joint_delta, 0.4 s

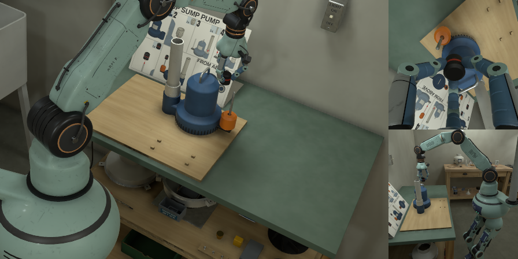R joints 35 33 75 4 68 -134, 475 -326 255, -1 1 -100, -15 99 1, 27, tips 0 -20 145, 20 11 146, -18 11 146. Torso joints 291. Base. Camera -870 -449 1157, 75 11 -65, 24 -96 11

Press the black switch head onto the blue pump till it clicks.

R501566403497525523486t500524487i469482479m531482478 B500500500
